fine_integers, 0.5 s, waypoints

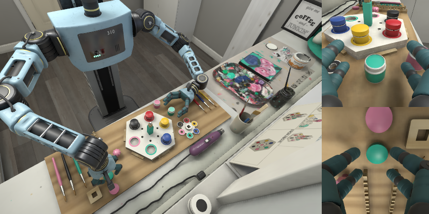R 570 -234 52, 0 0 -100, 1 -100 0, 40, tips 18 -28 131, 19 28 131, -19 25 131, -19 -28 131. L 460 168 58, 14 -97 -21, -99 -14 0, 86, tips 19 51 131, 19 -51 131, -19 -49 131, -19 49 131. Base. Camera 789 -194 720, -44 38 -81, 57 82 7
56973,-23355,5176,31409,150,33,4010,1830,-2839,13116,1857,2790,13134,-1857,2532,13071,-1857,-2839,13121,45961,16769,5817,14783,-12817,11989,8595,1857,5100,13094,1857,-5115,13116,-1857,-4919,13095,-1857,4908,13092,0,0,0

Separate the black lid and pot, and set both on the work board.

51227,-11321,9633,31198,3771,-52,3571,1879,-2605,13072,1857,2583,13117,-1857,2599,13062,-1857,-2634,13142,44331,19089,12211,15683,-12044,12812,8429,1857,5038,13096,1857,-5019,13120,-1857,-4975,13044,-1857,5005,13072,-1,12,1
